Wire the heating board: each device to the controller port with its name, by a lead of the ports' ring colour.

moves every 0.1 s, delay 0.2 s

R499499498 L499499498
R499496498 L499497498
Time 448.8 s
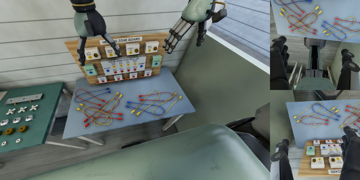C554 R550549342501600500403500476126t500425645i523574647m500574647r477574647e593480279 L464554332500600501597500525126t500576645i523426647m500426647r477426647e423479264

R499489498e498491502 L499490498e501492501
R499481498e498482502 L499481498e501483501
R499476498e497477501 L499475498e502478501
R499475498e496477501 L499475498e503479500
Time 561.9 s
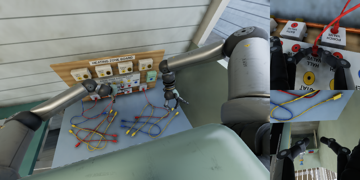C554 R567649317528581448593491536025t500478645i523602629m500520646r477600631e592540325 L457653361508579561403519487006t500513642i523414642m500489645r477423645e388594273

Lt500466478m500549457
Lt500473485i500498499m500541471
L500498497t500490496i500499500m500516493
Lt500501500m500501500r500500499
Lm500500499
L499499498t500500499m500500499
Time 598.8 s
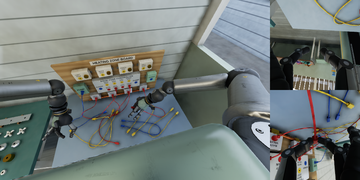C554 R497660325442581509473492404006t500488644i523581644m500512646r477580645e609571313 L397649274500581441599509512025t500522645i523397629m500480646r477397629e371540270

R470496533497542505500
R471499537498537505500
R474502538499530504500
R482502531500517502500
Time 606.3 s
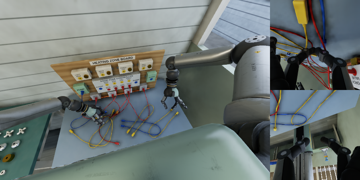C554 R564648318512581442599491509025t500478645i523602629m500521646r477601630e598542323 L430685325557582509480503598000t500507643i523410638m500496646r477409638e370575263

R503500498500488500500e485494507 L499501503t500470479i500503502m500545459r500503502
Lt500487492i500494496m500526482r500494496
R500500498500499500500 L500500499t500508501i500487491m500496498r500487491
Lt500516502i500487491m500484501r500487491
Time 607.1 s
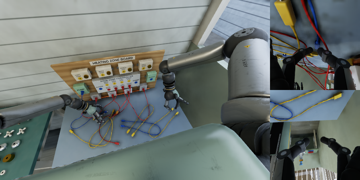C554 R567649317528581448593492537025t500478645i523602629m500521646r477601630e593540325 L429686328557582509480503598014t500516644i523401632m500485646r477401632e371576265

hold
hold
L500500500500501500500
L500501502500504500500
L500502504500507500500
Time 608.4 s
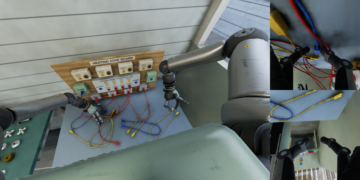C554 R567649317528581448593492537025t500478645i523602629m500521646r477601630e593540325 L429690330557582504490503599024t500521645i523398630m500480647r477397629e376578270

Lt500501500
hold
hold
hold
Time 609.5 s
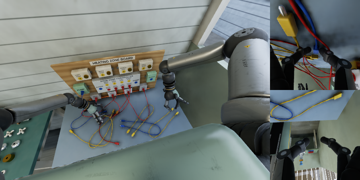C554 R567649317528581448593492537025t500478645i523602629m500521646r477601630e593540325 L429690330558581504490502599016t500518645i523398630m500484647r477397629e376578270

Lt500495500m500505500
Lt500492497m500512495r500501501
Lt500477488i500502502m500535479r500504504
Lt500464477i500505505m500549460r500506505
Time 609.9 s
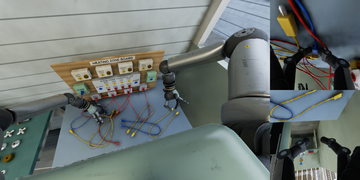C554 R567649317528581448593492537025t500478645i523602629m500521646r477601630e593540325 L429690330558581504490502599010t500515645i523398630m500487647r477397629e376578270

Lt500462473i500508507m500552453r500507506
Lt500463474m500551454r500508506
Li500506505r500506504
Li500506505
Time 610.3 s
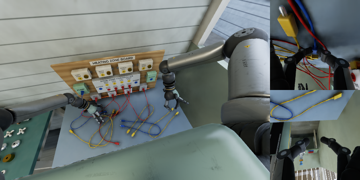C554 R567649317528581448593492537025t500478645i523602629m500521646r477601630e593540325 L429690330558581504490502599006t500512644i523405635m500488646r477406636e376578270

Lt500464475r500505503
Lr500506504
hold
Li500505503r500504502
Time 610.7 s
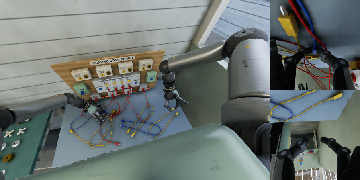C554 R567649317528581448593492537025t500478645i523602629m500521646r477601630e593540325 L429690329558581504490503599006t500512644i523407637m500488646r477411640e376578270

hold
hold
L502494493i500507504r500503501
L505487486500499500500
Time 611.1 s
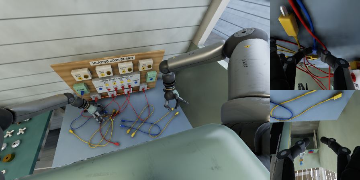C554 R567649317528581448593492537025t500478645i523602629m500521646r477601630e593540325 L429690329558581504490503599006t500512644i523408638m500488646r477417643e376578270

L512477477498491500500i500507504r500504502
L519468470496481499500i500506503r500503501
L525466469494472497500
L529468473493465495500
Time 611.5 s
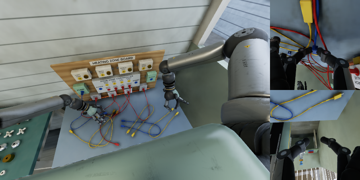C554 R567649316528581448593492537025t500478645i523602629m500521646r477601630e593540325 L432683322557582507480505598006t500512644i523416642m500488646r477420644e370575264

L532473479492461494500i500504501e487501467
L534476484493460492500e493504477
L536478487494459491500
L537479490495460491500
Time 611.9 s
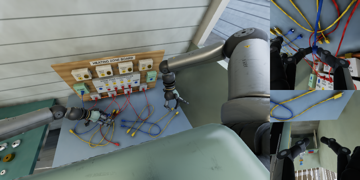C554 R567649317528581448593492537025t500478645i523602629m500521646r477601630e593540326 L447669312552579533429519568006t500512644i523422645m500488646r477422645e361574244

L541479494497460490500
L543480498498461491500
L549480503499465492500e531540534
L554480508501471493500
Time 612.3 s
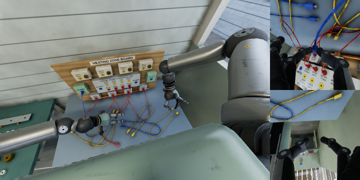C554 R567649317528581448593492537025t500478645i523602629m500521646r477601630e593540326 L461661310539575553408532523006t500512644i523423645m500488646r477422645e362581243

L555482517501483496500
L553484523
L549484534
L546486544
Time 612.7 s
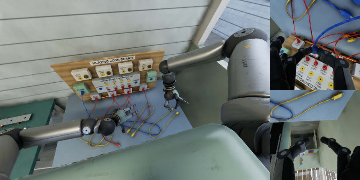C554 R567649317528581448593492537025t500478645i523602629m500521646r477601630e593540325 L487652317525572564409540491006t500512644i523423645m500488646r477422645e385604261

L537490554
L528493563
L515496564
L503498563501500500500e515479531
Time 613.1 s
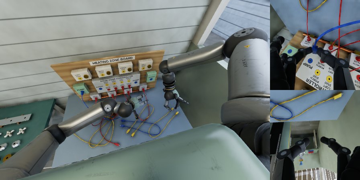C554 R567649317528581448593492537025t500478645i523602629m500521646r477601630e592540325 L503648340525573564409540490006t500512644i523423645m500488646r477422645e409615271

L495499548e506480523
L493498532
L495498516
L497498505
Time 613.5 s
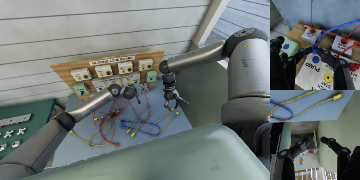C554 R567649316528581448593492537025t500478645i523602629m500521646r477601630e593540325 L504648361525573564409540490006t500512644i523423645m500488646r477422645e415608280

hold
hold
hold
hold
hold
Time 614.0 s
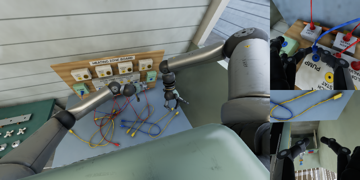C554 R567649317528581448593492537025t500478645i523602629m500521646r477601630e593540325 L503648363525572564409540490006t500512644i523423645m500488646r477422645e415607281

L498499498
hold
hold
L499499499
hold
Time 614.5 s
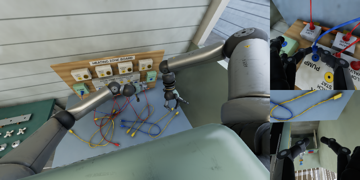C554 R567649316528581448593492537025t500478645i523602629m500521646r477601630e593540325 L503648363525572564409540491006t500512644i523423645m500488646r477422645e414607280

hold
L498498501
L497496504
L496495507500499500500
L496496509
L496497509
L497497506
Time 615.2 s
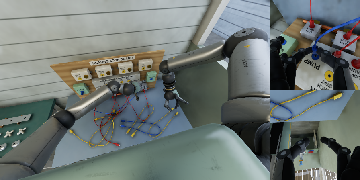C554 R567649317528581448593492537025t500478645i523602629m500521646r477601630e593540325 L502647366525572565409540490006t500512644i523423645m500488646r477422645e415606282

L497498505
L498498504
L498498504
L498499504500499500500
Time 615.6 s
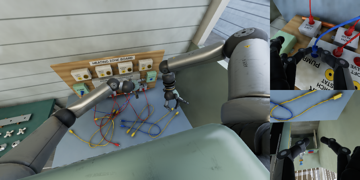C554 R567649316528581448593492537025t500478645i523602629m500521646r477601630e593540325 L501646369524572564409540490006t500512644i523423645m500488646r477422645e415605282

L498499506
L497499507
L497500508
L496500510
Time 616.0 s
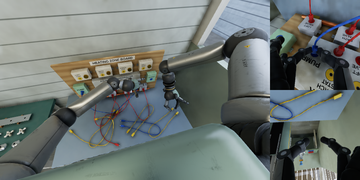C554 R567649317528581448593492537025t500478645i523602629m500521646r477601630e593540325 L500646371524573564409540489006t500512643i523423645m500488646r477422645e416605284

L496500510
hold
hold
L497500502
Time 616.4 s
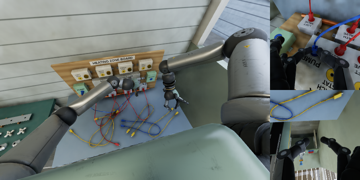C554 R567649317528581448593492537025t500478645i523602629m500521646r477601630e592541326 L500646373524573564409540489006t500511643i523423645m500488646r477422645e416604285

L498499499
L498499496
L499499495
L499499495
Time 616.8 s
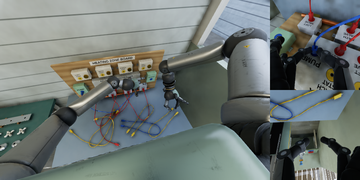C554 R567649317528581448593492537025t500478645i523602629m500521646r477601630e592540325 L500646372524573564409540489006t500511643i523423645m500488646r477422645e416605283

hold
hold
Lt500481490m500532482
L499499497t500499500m500501500
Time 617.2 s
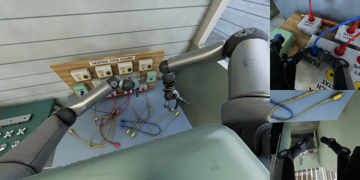C554 R567649316528581448593492537025t500478645i523602629m500521646r477601630e593540325 L500646371524572565409540489006t500511643i523423645m500488646r477422645e416605283

Lt500501500m500501500
L499499498m500500499
Lt500500499m500501499
Lt500501499i500498499m500501499r500498499
Lt500505500i500495498m500496499r500495498
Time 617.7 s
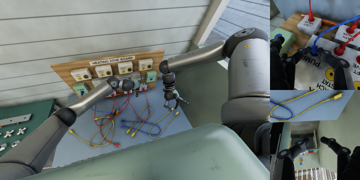C554 R567649316528581448593492537025t500478645i523602629m500521646r477601630e593540325 L500646372524572565409540489011t500514644i523423645m500485648r477422645e416605283

Lt500509501i500486493m500494499r500486492
Li500486492m500494499r500484490
L499498497t500505501i500484490m500497500r500484490
L500494492t500502501i500488491r500488492
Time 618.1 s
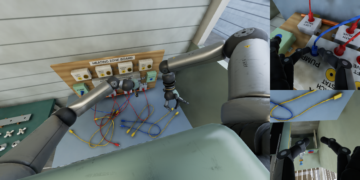C554 R567649316528581448593492537025t500478645i523602629m500521646r477601630e593540325 L500646372524573565409540489020t500519644i523414641m500481646r477414640e416605283

L500490483500501500500i500492494m500501501r500493494
L498487467500505500500i500495496m500501500r500497497
L495486454500510501500m500501500r500498498e482506487
L490490446500519504500r500498498e472501485
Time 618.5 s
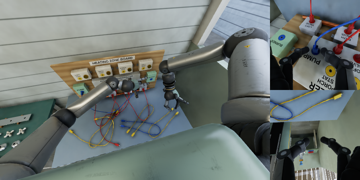C554 R567649316528581448593492537025t500478645i523602629m500521646r477601630e593540325 L500643366525573564409540490025t500522645i523400631m500479647r477400631e415606282

L486496444500526505500
L482502444500530505500
L481506446500531506500
L480509447501533506500r500497498
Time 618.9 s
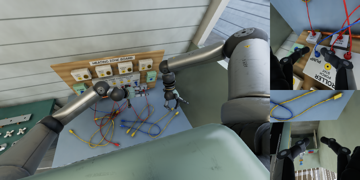C554 R567649317528581448593492537025t500478645i523602629m500521646r477601630e593540325 L496640344539574555408535518025t500522645i523398629m500479647r477402633e403607275

L479511448502534505500
L478513449502533505500r500496496
L479515450503533505500
L479517451504533504500
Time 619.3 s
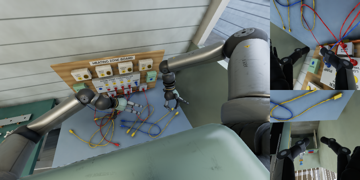C554 R567649317528581448593492537025t500478645i523602629m500521646r477601630e593540325 L487645319555578531428525565025t500522645i523398629m500479647r477400631e384603260

L479519453504533503500
L479520455505533503500
L478523455505533503500
L479525456505533502500
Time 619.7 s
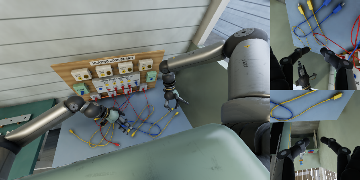C554 R567649317528581448593492537025t500478645i523602629m500521646r477601630e593540325 L479653301560579511461517590025t500522645i523398629m500479647r477398629e376600252

L479528457505533501500
L480532459506532500500
L481535461506530499500
L483539466505524499500
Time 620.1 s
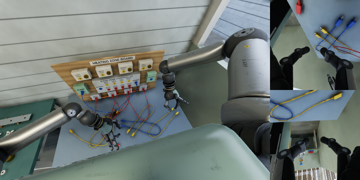C554 R567649317528581448593492537025t500478645i523602629m500521646r477601630e593540325 L470664281557581488508509599025t500522645i523398629m500479647r477398629e372598246

L486540474503517500500
L492533483502509500500
L497521493
L499510497500500501500
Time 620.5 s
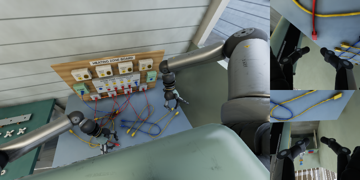C554 R567649317528581448593492537025t500478645i523602629m500521646r477601630e593540326 L463681268552581475539503592025t500522645i523398629m500479647r477398629e372600241

hold
hold
hold
hold
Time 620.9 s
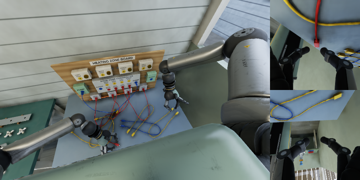C554 R567649317528581448593492537025t500478645i523602629m500521646r477601630e593540325 L463686267552582475540503592025t500522645i523398629m500479647r477398629e373602240

L500500500
L501500500
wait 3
L501503499
L501506499500499499500
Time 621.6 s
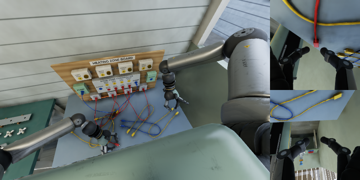C554 R567649317528581448593492537025t500478645i523602629m500521646r477601630e593540325 L463686267552582475540503592025t500522645i523398629m500479647r477398629e373602241

L501508499
L500508499
L500506499
L500504499
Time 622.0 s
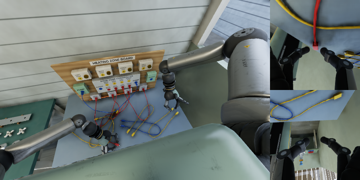C554 R567649317528581448593492537025t500478645i523602629m500521646r477601630e593540325 L463689268553581475539503592025t500522645i523398629m500479647r477398629e374603240

L500503499
L500502499
L500501499
hold
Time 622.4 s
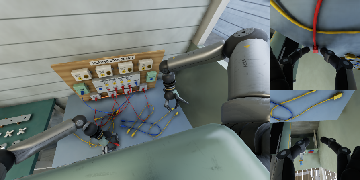C554 R567649317528581448593492537025t500478645i523602629m500521646r477601630e593540325 L463690267553581475539503592025t500522645i523398629m500479647r477398629e374604240

Lt500497500m500503500
Lt500495500m500505500
Lm500505500
Lt500495500m500505500
Lt500495500m500505500
Lt500495500m500505500
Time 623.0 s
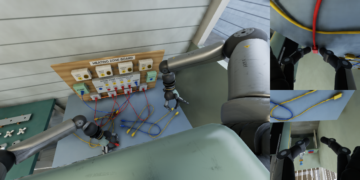C554 R567649317528581448593492537025t500478645i523602629m500521646r477601630e593540325 L463690268553581475539502592017t500519645i523398629m500484647r477398629e374604240

Lt500495500m500505500
Lt500492497m500511495r500501501
Lt500478488i500503502m500533480r500504503
Lt500466477i500506505m500547461r500506505
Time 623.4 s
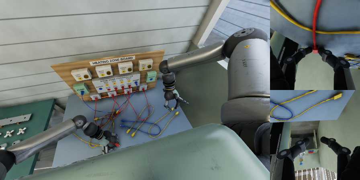C554 R567649317528581448593492537025t500478645i523602629m500521646r477601630e593540325 L463690268553581475539502592011t500516645i523398629m500487647r477398629e374604240

Lt500463474i500506505m500550456r500506505
Lt500469480i500506505m500545464r500506505
Lt500475486i500506505m500540472r500507505
Lt500480490i500507505m500534479r500507504
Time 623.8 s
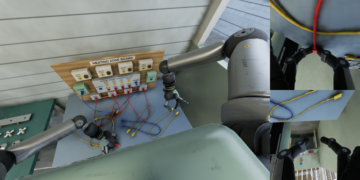C554 R567649317528581448593492537025t500478645i523602629m500521646r477601630e593540325 L463691267553581475539503592006t500513644i523402633m500489646r477403633e374604240

Lt500485493i500507505m500527485r500507504
L500495500i500506504r500507504
L500487501r500507504
L499474505500494500500
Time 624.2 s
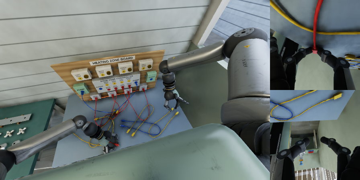C554 R567649317528581448593492537025t500478645i523602629m500521646r477601630e593540325 L463691267553581475539503592007t500513644i523410639m500488646r477411639e374604240

L497462512499485500500r500506503
L494457520498475500500
L493459528497466500500r500504502
L492466533497462499500t500479490m500532481
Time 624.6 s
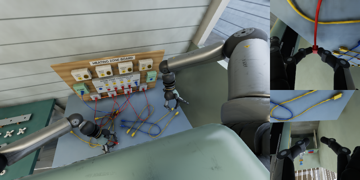C554 R567649317528581448593492537025t500478645i523602629m500521646r477601630e593540325 L463681270555581480529503596008t500514644i523413641m500489646r477418643e370600238

L492473537497461499500t500476487m500537475
L492478539497460499500t500472484m500541470
L493482541498459498500t500469481m500545464
L492485543498459497500t500473484m500541470r500501501e500500499
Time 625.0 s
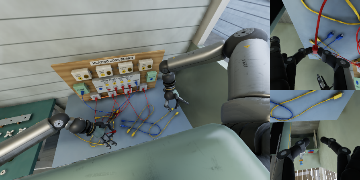C554 R567649317528581448593492537025t500478645i523602629m500521646r477601630e593540326 L459665286558581508476507597007t500514644i523413641m500489646r477422644e364592230

L491487544498460497500t500470481m500545465
L491488546499460498500t500467478m500548459
L492491547499461498500t500466477m500550456
L492493550500462497500
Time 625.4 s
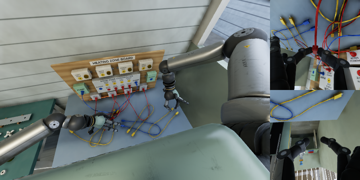C554 R567649317528581448593492537025t500478645i523602629m500521646r477601630e593540326 L455658308544580541420513559007t500513643i523413641m500489646r477422645e365594231

L490495552500464497500
L490496554500468498500
L490498553500475499500
L491500546501484500500
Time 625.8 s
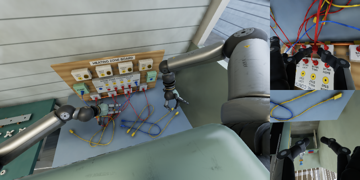C554 R567649317528581448593492537025t500478645i523602629m500521646r477601630e593540326 L450655328522579558402517514006t500513643i523413641m500489646r477423645e372601240

L492500531
L495500516
L498499505t500468480m500548459
Lt500473484i500502501m500543467r500503501
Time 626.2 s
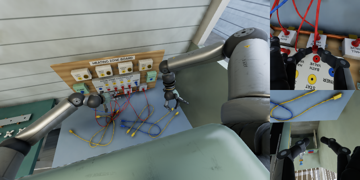C554 R567649316528581448593492537025t500478645i523602629m500521646r477601630e593540325 L446655347507578562402518489006t500513643i523413641m500489646r477423645e380605252

Lt500478488i500504502m500537475r500505502
Lt500483492m500530482
Lt500485494i500503501m500528485r500501500
Lr500498499
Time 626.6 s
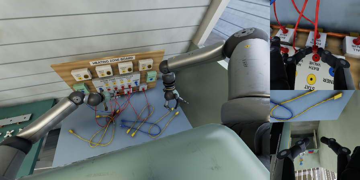C554 R567649317528581448593492537025t500478645i523602629m500521646r477601630e593540325 L446655349507578562402518489007t500513643i523416643m500489646r477426647e381605253

hold
Li500503501m500527485r500497499
L500500498
hold
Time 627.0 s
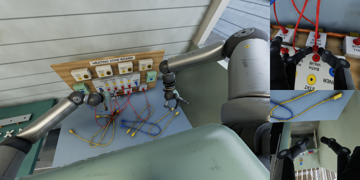C554 R567649317528581448593492537025t500478645i523602629m500521646r477601630e593540325 L446655349508578562402518489008t500515644i523419644m500489646r477425646e381605253

hold
L498496503500499499500
L497494507
L497494510500499499500
